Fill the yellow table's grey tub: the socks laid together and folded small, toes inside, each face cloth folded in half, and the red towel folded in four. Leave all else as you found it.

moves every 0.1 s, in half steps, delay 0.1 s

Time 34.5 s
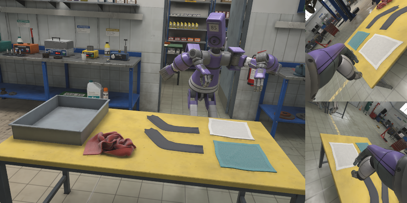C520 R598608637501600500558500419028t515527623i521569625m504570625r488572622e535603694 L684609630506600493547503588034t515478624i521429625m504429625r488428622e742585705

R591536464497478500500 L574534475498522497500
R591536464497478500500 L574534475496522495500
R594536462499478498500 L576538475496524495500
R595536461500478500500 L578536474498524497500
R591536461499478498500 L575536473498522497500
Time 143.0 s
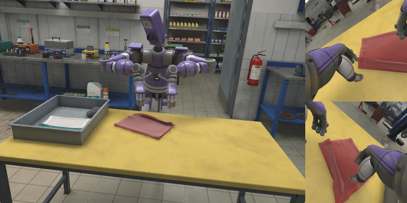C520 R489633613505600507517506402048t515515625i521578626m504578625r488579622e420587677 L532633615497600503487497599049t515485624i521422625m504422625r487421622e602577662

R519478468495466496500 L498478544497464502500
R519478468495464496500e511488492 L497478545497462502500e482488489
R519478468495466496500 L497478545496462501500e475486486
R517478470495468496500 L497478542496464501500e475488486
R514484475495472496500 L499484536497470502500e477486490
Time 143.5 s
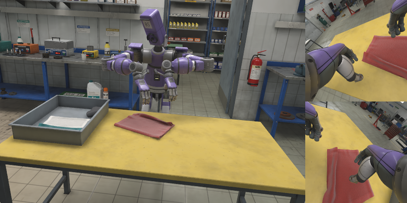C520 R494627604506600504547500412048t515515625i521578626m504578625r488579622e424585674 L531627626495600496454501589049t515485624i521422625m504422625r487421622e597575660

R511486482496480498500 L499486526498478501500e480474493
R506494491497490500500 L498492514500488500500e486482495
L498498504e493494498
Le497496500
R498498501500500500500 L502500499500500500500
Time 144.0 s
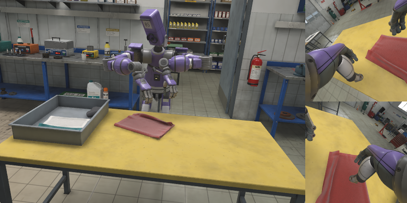C520 R496625601507600502555498417048t515515625i521578626m504578625r488579622e426585673 L531625630495600495445502583049t515485624i521422625m504422625r487421622e594571659

L500500500
R500502500
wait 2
B500499500
B501496502
B502493504
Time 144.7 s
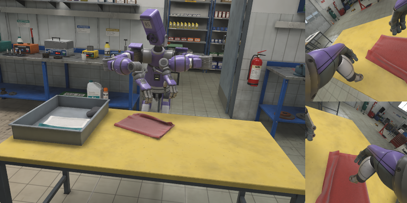C520 R496625601507600502555498417048t515515625i521578626m504578625r488579622e425585673 L531625630495600494445502583049t515485624i521422625m504422625r487421622e594571659

B502489507
B503485509
B504482511
B504479513
B505475514
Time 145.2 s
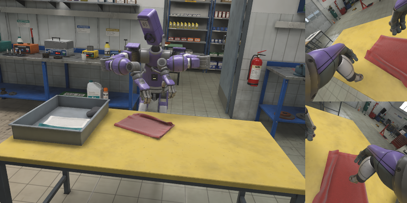C520 R493625600507600503558498419048t515515625i521578626m504578625r488579622e420585668 L527625630495600494442502582049t515485624i521422625m504422625r487421622e589571661

B506472516
B507470518
B507468520
B507466520
B508464521
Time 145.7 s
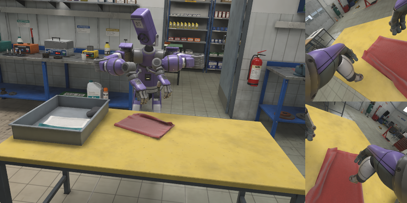C520 R487625597507600503563498423048t515515625i521578626m504578625r488579622e409585660 L519625628495600494437502578049t515485624i521422625m504422625r487421622e578571664

B508463522
B508462523
B508462523
B509461523
B509461523
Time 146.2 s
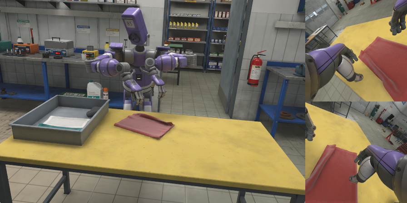C520 R479625592506600504570498428048t515515625i521578626m504578625r488579622e396585648 L509625627496600494431502572049t515485624i521422625m504422625r487421622e564571666

B508462522
B508463522
B508465522
B507467521
B507468519
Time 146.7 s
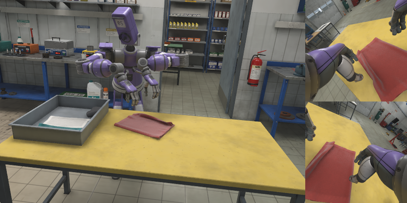C520 R472625587506600504575498434048t515515625i521578626m504578625r488579622e386585636 L499625624497600493425502566049t515485624i521422625m504422625r487421622e551571668

B506470517
B506472516
B505476514
B504479513
B504483511
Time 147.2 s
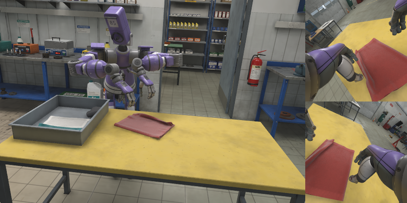C520 R467625582506600505579498439048t515515625i521578626m504578625r488579622e378585627 L492625621497600493421502561049t515485624i521422625m504422625r487421622e542571668

B503486509
B502489506
B501493504
hold
hold
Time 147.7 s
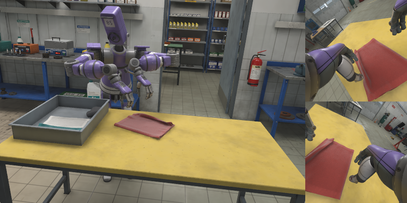C520 R466625581506600505581498441048t515515625i521578626m504578625r488579622e376585624 L489625620497600493419502559049t515485624i521422625m504422625r487421622e538571669

hold
hold
hold
R516516501t500496500i500504500m500504500r500505500 L517516492500498500500
R534534499500498500500t500490500i500510500m500510500r500510500 L539534485500496500500
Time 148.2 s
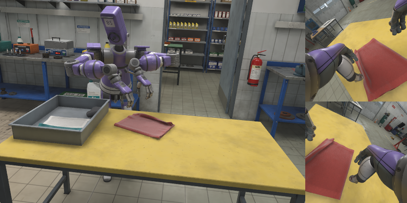C520 R466625581506600505581498441048t515515625i521578626m504578625r488579622e377586624 L490625620497600493419502559049t515485624i521422625m504422625r487421622e539572669

R552550499500496503500t500485500i500515500m500515500r500515500 L557550479498494501500
R560558500500494503500 L565558473498492501500
R563564500498494501500 L570564473498492501500
R562564499498496501500 L570564473498492501500e517526522
R558562501498496501500 L566562475497492500500e513520518
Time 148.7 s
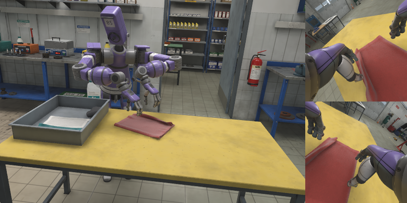C520 R481640581504600505583499445079t515500625i521594626m504594625r488594622e393593623 L506640613497600493416501554049t515485624i521422625m504422625r487421622e545579676

R553560500498496501500 L559560478497492500500
R537556499 L540558487
R521548502 L524552495
R508540501 L510544500
R501532502e508508504 L505536504
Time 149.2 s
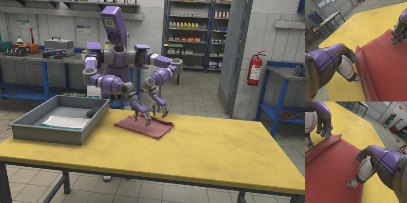C520 R491655581503600505584500446080t515499625i521594626m504594625r488595622e404600626 L517656609497600492413502550049t515485624i521422625m504422625r487421622e546586678

R501522502 L503530508
R501516502 L504524509
L503512508
hold
L501504502
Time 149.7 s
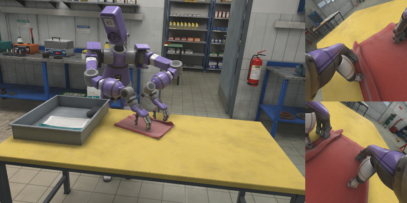C520 R491660581503600504584500446080t515499625i521594626m504594625r488595622e404601627 L518661611497600491413502550048t516485624i521422625m504422625r487421622e547588679

Lt498500500i499500500
R499502498
R500506500496500501500 Lt498499500
R500512500493500500500
R496508491493500500500
R491504482
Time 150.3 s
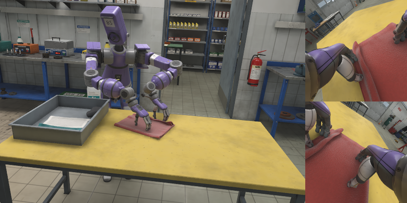C520 R491661581503600501584498446080t515499625i521594626m504594625r488595622e404601627 L518661610497600491413502550048t516485624i521422625m504422625r487421622e547588679

R486502475m500501500 Lt498499500
R486502475
R486502475
R488502477
R486502475
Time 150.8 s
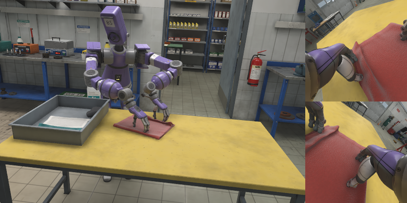C520 R488661575503600500584498446080t516499625i521594626m504594625r488595622e404601627 L518661610497600491413502550048t515485624i521422625m504422625r487421622e547588679

R486502478t498500499
R492502486 Lt497499500i501500500
Rm499500500
Rt497500500
hold
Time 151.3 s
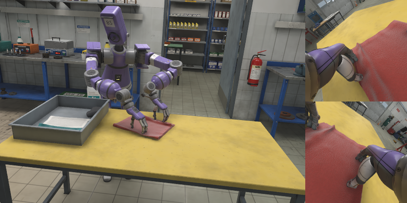C520 R486661571503600500584498446080t515499624i521594626m504595625r488595622e405601627 L518661610497600491413502550048t515485624i522422625m504422625r487421622e547588679

R499500498t498506501i500498500m500497500r500498500 L500502503
R499490498t499511500i500493500m500492500r500493500 L494484502
R499482498502500499500t500513500i500489500m500488500r500489500 L486466501502502499500i499500500e498482494
R496484498503502498500t500511500i500489500m500488500r500489500 L472470499502506499500t500501500e492482486
R495492496505502496500t500504500i500491500m500495500r500495500 L460486497502508499500t502501500e487490480
R495500496506502498500t500503500i500496500m500495500r500495500 L456498498502508499500
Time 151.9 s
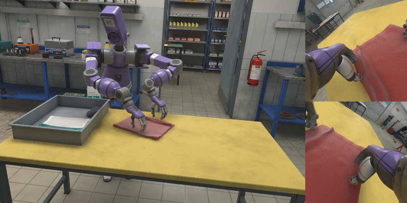C520 R485658571504600502584498445053t515513624i521581626m504581625r488582622e404600626 L513656611497600492415502553048t514484624i521422625m504422625r487421622e545585677

R495502496506504498500t500503500m500498500r500494500 L459502499502508499500
R497506500t501515498i500493499m500494499r500497500 L472512499502506499500
R497516500t500501500i500498500m500499500 L484524499
R500518500i500501500 L493528500
R500516500i500503500 L498526501
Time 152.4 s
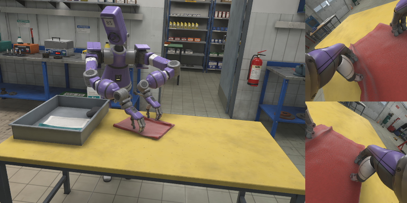C520 R484661570505600505583498444044t515518624i521577625m504577625r488579622e404602627 L506660610498600493417502556048t515485624i521422625m504422625r487421622e542588673

R500510500 L500516500
Rt500497500
Rt500496500 Lm500500501
Ri500502500m500502500
Rt500501500i500498500m500498500r500497500 Lt501497500i501503500m500502501r500503500
Rt500504500i500496500m500496500r500495500 Lt500495500i500505500m500505500r500505500
Rr500495500
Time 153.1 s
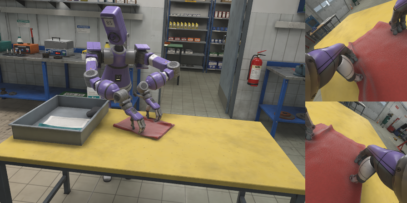C520 R484661570505600504583498444044t515518624i521577625m504577625r488577622e404602627 L506661610498600493417502556047t515485624i521423625m504422625r487422622e542589673

Ri500496500m500496500r500494500 Li500505500m500505500r500505500
Rt500503500i500496500m500496500r500494500 Lt500496500i500505500m500505500r500505500
Rt500503500i500496500m500496500r500494500 Lt500496500i500505500r500505500
Rt500504500i500496500m500496500r500494500 L501508502t500495500i500505500m500504500r500505500
Ri500496500m500496500r500494499 Li500505500m500504500r500505500
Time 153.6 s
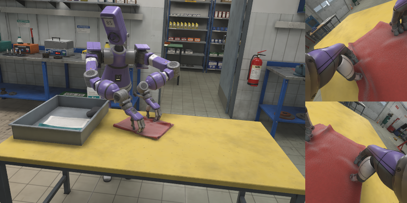C520 R484661570505600504583498444035t515521624i521571625m504570625r488569622e404602627 L506661610498600493417502556037t515481624i521430625m504429625r487430622e542589673

Rt500504500i500496500m500496501r500494499 Lt500495500i500505500m500504500r500505500
Rt500504500i500496500m500497501r500494500 Lt500495500i500505500m500504501r500505500
Rt500505500i500496500m500496500 Lt500494500i500506500m500504501r500505500
Rt500505500i500495500m500495500r500495500 Lt500494500i500506500m500504501r500505500
Rt500505500i500495500r500494500 Lt500493500i500506500m500505500r500505500
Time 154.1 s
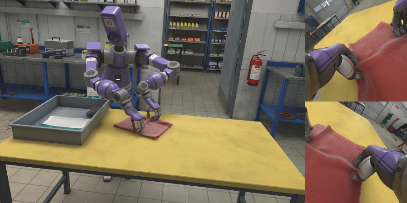C520 R484661570505600504583498444025t515525624i521565625m504564625r488561622e404602627 L506661610498600493417502556026t515477625i521437626m504436625r487437622e542589673

Rt500505500i500495500m500496500r500494500 Lt500493500i500507500m500505500r500506500
Rt500506500i500495500m500496500r500494500 Lt500493499i500507499m500505500r500506500
Rt500506500i500495500m500496501r500494499 Lt500492499i500508499m500505500r500506500
Rt500507500i500494500m500496501r500494499 Lt500497499i500508499m500505500r500506500
Rt500508499i500493499m500495500r500494499 Lm500505500r500506499
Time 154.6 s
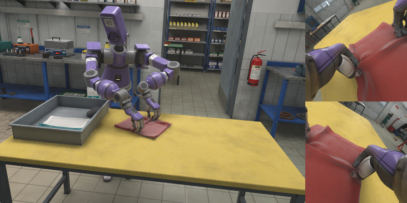C520 R484661570505600504583498444015t516529625i521559626m504558625r488552622e404602627 L506661610498600493417502556014t515472625i521445626m504442625r487444622e542589673

Rt499504499i500493499m500494499 Li500507498m500506499r500507499
Ri500492499m500494499 Li500506498m500506500r500506499
Rm500494500r500498500 Lm500506500
Ri500492498m500494499 Li499501500m500501500
Ri499497499m500494499 Lt501478494i498510496m501504497
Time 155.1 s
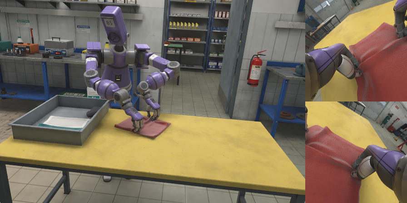C520 R484661570505600504583498444009t515528625i522553626m504552626r487548622e404602627 L506661610498600493417503556011t515475625i522449626m504448626r487452622e542589673

Rt501522494i498489496m501495497 Lt503462485i497520490m501509494
Rt504538485i497480491m501490494 Lt506453477i497527486m501513493
Rt506548474i497473485m501487491
R497504500t506547475i497473486m501486492 L501504502i496526486m501513494
R497482500 L501482502t505456476i496527484m501514493
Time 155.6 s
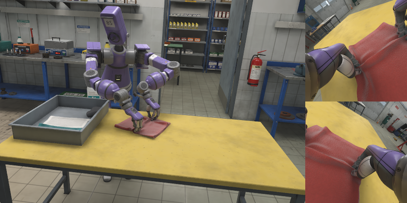C520 R484661570505600504583498444003t516533625i521550626m505551626r487548622e404602627 L506661610498600493417502556004t516469624i521451625m504449625r487452622e542589673

R500454500t506545475i496473485m500485492 L501454502t505455476m502514493e508470504
R500422500t506546474i496473484m500484491 L502422499i496527485m503513494e512454506
R497400500e482446483 L500400500m503514493e510448507
R497394500e486442485 L500394500e509448508
R497394500502500499500i496472484e489444488 L499394498t505456476e506448508
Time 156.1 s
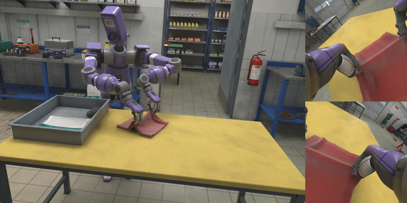C520 R484643570505600504583498444002t516534625i522550626m505551626r487548622e400591624 L506643610498600493417502556002t516467624i522450626m504450626r487452621e544578674

R488396501 L492396499t505455476m502515492e498448501
R477398502 L482398496501502502500
R456410505498508501500 L467412490500508503500
R437426510500518503500 L456426485500516503500i496528484
R418442511500524503500 L444440482500524503500
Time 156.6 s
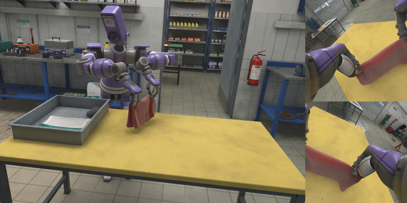C520 R477617571505600504580498440002t515534625i521551626m505551626r487548622e390579622 L501617609496600493420501559002t516467624i522450626m503450626r487452621e542567673

R405456514500528503500 L434454479498530504500t505455475
R402468513499528506500 L430468477498528504500
R401472515499528506500e416478518 L430472477498526504500e468480477
R398474514500528503500e414478522 L428474477498528504500e467478472
R396476516500526503500 L429474479497528502500e466484475
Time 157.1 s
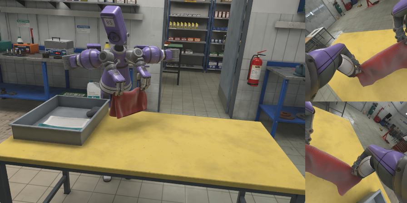C520 R451606575503600501562499422002t515534625i521550626m505551626r487548622e366573626 L483606603492599493437500578002t517467624i521450626m503451626r487453621e534561666

R398472514501526504500 L429472479498526504500
R398474514501526504500 L430474477498526504500
R401476515498526504500 L430476477498526504500
R407476513498524504500 L433476481498526504500t504455475
R423478511501520504500 L445480484498522504500
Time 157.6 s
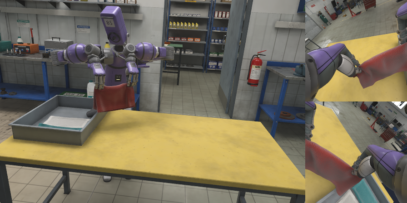C520 R424599579500600499542499409002t514534625i521550626m505551626r487548622e347571636 L464599598488599495458500591001t518467624i521449626m503451625r487453621e524559660

R443486508501516504500 L460486487498514504500e480492490
R468492504 L480492493498508501500
hold
hold
hold
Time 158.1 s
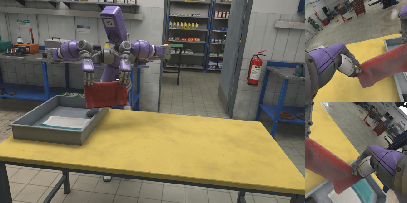C520 R413597581498600499533500406002t514534625i521550626m505551626r487548622e342570639 L456596596486599495467500595001t518466624i521449626m503451625r487453621e521558658

hold
hold
hold
hold
hold
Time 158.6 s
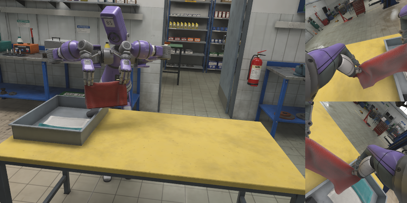C520 R413597581498600499533500406002t514534625i521550626m505551626r487548622e343570639 L457597596486599495467500594001t518466624i521449626m503451625r487453621e521558658

hold
hold
hold
hold
B499500497
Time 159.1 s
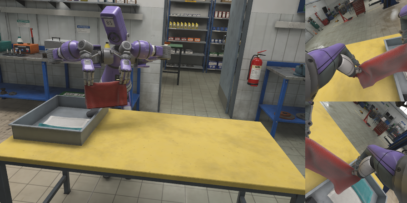C520 R414597580498600499533500406002t514534625i521550626m505551626r487548622e343570639 L457597596486599495467500594001t518466624i521449626m503451625r487453621e521558658

L500500500 B494499487
B486498472
B478497456
B472496444
B468495435
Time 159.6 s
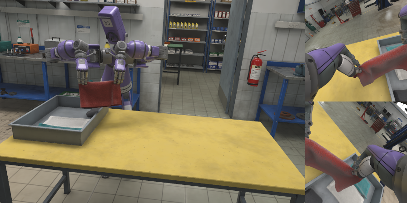C520 R396597589498600500524500403002t514534625i521550626m505551626r487548622e329570658 L441597600485599496477500597001t518466624i521449626m503452625r487453621e509558656

B466495430
B465495428
B467496433
B471496440
B476497450
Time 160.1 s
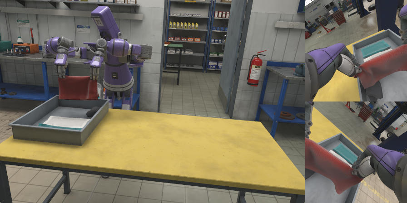C520 R356596621498600500498500400002t513534625i521550626m505551626r487548622e309570703 L402596620485599500502500600000t519466624i521449626m503452625r487453621e482558656

L502502496501500502500 B483497464
B491498480
hold
hold
hold
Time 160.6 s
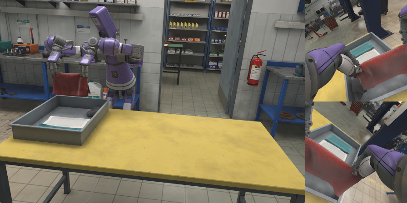C520 R344597634498600500489500401002t513534625i521550626m505551626r487549622e305570717 L389597629485599502511500599000t519466624i521449626m503452625r487453621e475558657

hold
hold
hold
hold
hold
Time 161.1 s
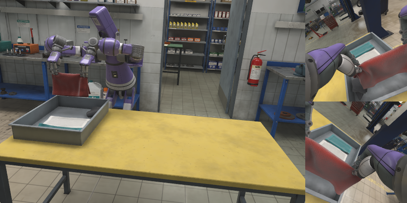C520 R344597634498600500489500401002t513534625i521550626m505551626r487549622e305570717 L389597629484599502511500599000t519466624i521449626m503452625r487453621e475558657

hold
hold
hold
hold
hold
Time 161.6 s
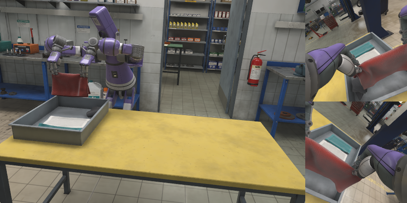C520 R344597634498600500489500401002t513534625i521550626m505551626r487549622e305570717 L389597629484599502511500599000t519466624i521449626m503452625r487453621e475558657

hold
hold
hold
hold
hold
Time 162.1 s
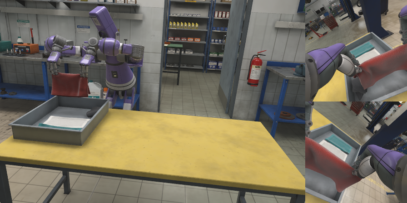C520 R344597634498600500489500401002t513534625i521550626m505551626r487549622e305570717 L389597629484599502511500599000t519466624i521449626m503452625r487453621e475558657

hold
hold
hold
hold
hold
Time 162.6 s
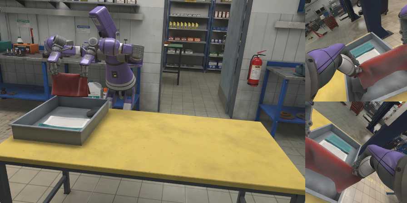C520 R344597634498600500489500401002t513534625i521550626m505551626r487549622e305570717 L389597629484599502511500599000t519466624i521449626m503452625r487453621e475558657

R504528505 L504526505
R508558511 L510556510
R512582519 L514582519
R513586528 L514588529
R511570547 L513570548e513528498
